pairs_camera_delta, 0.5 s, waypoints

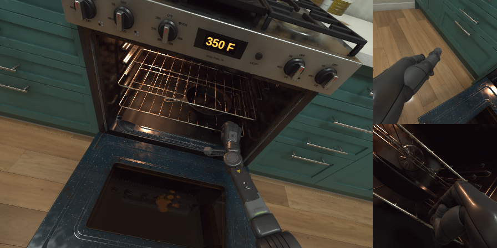R 176 19 853, -6 -13 99, 24 -96 -11, 0, tips 21 44 80, 17 47 124, 6 44 74, -10 40 66, -22 38 60. L -417 160 294, 18 9 98, 94 27 -20, 0, tips 65 -96 80, 23 -81 105, 5 -84 111, -13 -79 106, -32 -68 91. Base. Head -28 22. Camera 695, 22 -65 -73

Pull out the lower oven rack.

R: position x=+1 y=-4 z=+9 rotation rx=-1.6 ry=+0.2 rz=+0.1 thumb thumb_x=+0 thumb_y=+0 thumb_z=+1 index index_x=+0 index_y=+0 index_z=+0 middle middle_x=+0 middle_y=+0 middle_z=+0 ring ring_x=+0 ring_y=+0 ring_z=+1 little little_x=+0 little_y=+0 little_z=+0 | L: position x=+0 y=+0 z=+0 thumb thumb_x=+0 thumb_y=+0 thumb_z=+0 index index_x=+0 index_y=+0 index_z=-1 middle middle_x=+0 middle_y=+0 middle_z=+0 ring ring_x=-1 ring_y=+1 ring_z=+0 little little_x=+0 little_y=+0 little_z=+0 | base forward=+0 left=+0 turn_left=+0.0 | head pan=+0.1 tilt=+0.0
